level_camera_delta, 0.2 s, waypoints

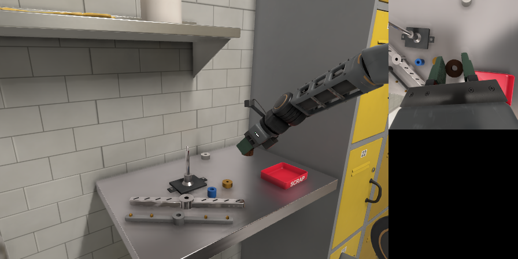R 165 276 734, -51 73 45, 66 0 75, 35. Base. Camera 400, 0 29 96, 100 1 0

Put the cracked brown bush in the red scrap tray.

R550520506500511499490 B500500500
